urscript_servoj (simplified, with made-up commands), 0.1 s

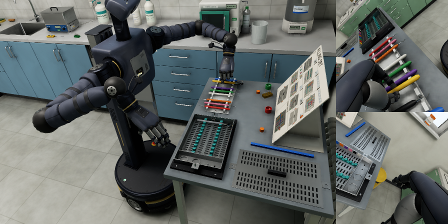R joints 101 88 -77 118 -97 79 -149, 460 -401 1082, 0 0 -100, 100 0 0, 96, tips 15 -12 123, 21 106 124, 4 106 125, -13 107 122, -28 104 102. L joints 71 67 -70 105 109 -69 -48, 472 257 930, -1 4 -100, -17 99 4, 0, tips 15 -35 124, 16 -56 126, 7 -44 66, -10 -41 59, -21 -41 53. Torso joints 653. Base. Camera 913 -904 1707, -47 63 -61, 85 51 -13
right: servoj([1.7658, 1.5300, -1.3512, 2.0553, -1.6956, 1.3758, -2.6062])
right: rq_move(0)
right: set_thumb([0.015, -0.012, 0.123])
right: set_index([0.021, 0.106, 0.124])
right: set_middle([0.004, 0.106, 0.125])
right: set_ring([-0.013, 0.107, 0.122])
right: set_little([-0.028, 0.104, 0.102])
left: servoj([1.2332, 1.1721, -1.2284, 1.8303, 1.8949, -1.2048, -0.8419])
left: rq_move(255)
left: set_thumb([0.015, -0.035, 0.124])
left: set_index([0.016, -0.056, 0.126])
left: set_middle([0.007, -0.044, 0.066])
left: set_ring([-0.010, -0.041, 0.059])
left: set_little([-0.021, -0.041, 0.053])
set_torso([0.653])
set_base([0.000, 0.000, 0.0000])

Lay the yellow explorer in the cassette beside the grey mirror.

right: servoj([1.7639, 1.5308, -1.3529, 2.0543, -1.6964, 1.3726, -2.6073])
left: servoj([1.2913, 1.1098, -1.2449, 1.8454, 1.8789, -1.2096, -0.7488])
left: set_thumb([0.015, -0.043, 0.122])
left: set_index([0.017, -0.049, 0.123])
left: set_little([-0.021, -0.040, 0.053])
